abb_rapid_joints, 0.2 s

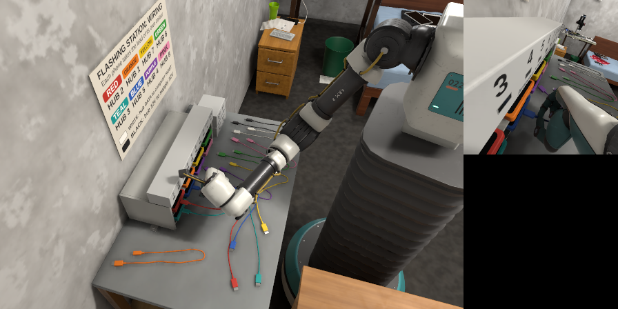R joints 13 25 67 -9 -107 159, 317 -545 830, 11 -35 -93, -96 -28 -1, 0, tips 17 36 107, 19 49 108, 7 45 62, -10 42 56, -22 41 51. Torso joints 437. Base. Camera 820 -127 1768, -55 -34 -76, -52 85 0
MoveAbsJ [12.8,24.8,67.2,-8.9,-107.4,159.0], vmax, fine, tool0;
g_MoveTo 0.0;
Set_thumb [16.8,35.6,107.2];
Set_index [19.4,48.9,108.5];
Set_middle [6.6,45.4,62.4];
Set_ring [-10.0,42.3,56.3];
Set_little [-21.8,41.5,51.2];
Set_torso [437.4];
Set_base [0.0,0.0,0.0];

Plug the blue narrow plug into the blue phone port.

MoveAbsJ [13.2,25.1,66.5,-8.9,-107.0,158.9], vmax, fine, tool0;
g_MoveTo 0.5;
Set_thumb [20.7,57.0,93.1];
Set_index [24.6,30.2,92.1];
Set_middle [6.6,44.6,63.0];
Set_ring [-10.5,41.8,56.8];
Set_little [-21.1,40.6,51.9];
